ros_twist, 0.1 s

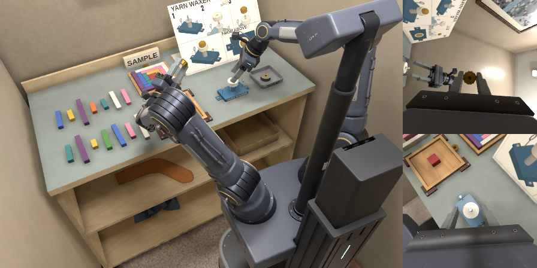R 504 3 947, 24 45 -86, 88 -47 0, 54. L 474 223 1079, 52 -74 42, -5 47 88, 30. Camera -449 482 1742, 65 -22 -73, -37 -93 -5

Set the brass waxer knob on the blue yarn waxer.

right_twist: {linear: {x: -0.005, y: 0.111, z: 0.129}, angular: {x: 0.39, y: -0.01, z: 0.44}}
right_gripper: {position: 0.044}
left_twist: {linear: {x: 0.000, y: 0.000, z: 0.000}, angular: {x: 0.00, y: 0.00, z: 0.00}}
left_gripper: {position: 0.020}
